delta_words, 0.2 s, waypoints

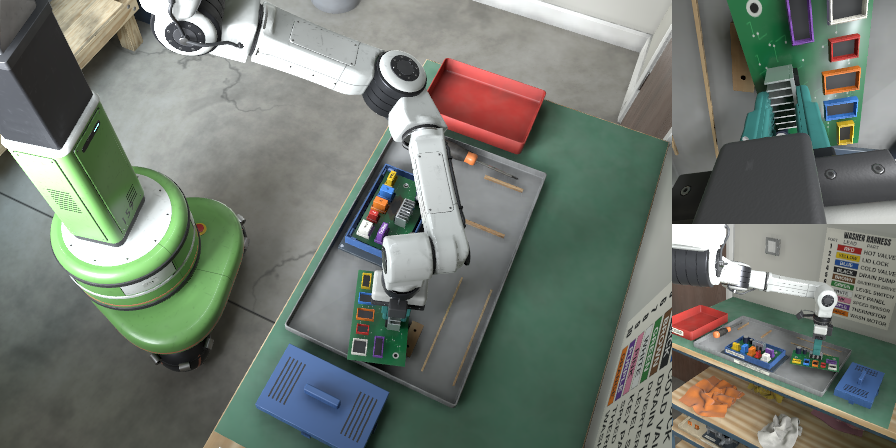R 107 1123 466, 0 100 0, -99 0 13, 24. Base. Camera 1187, -1 86 51, 100 1 0

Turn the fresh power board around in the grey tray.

R left 7 down 1 away 2 cw 14 close 24 B500500500
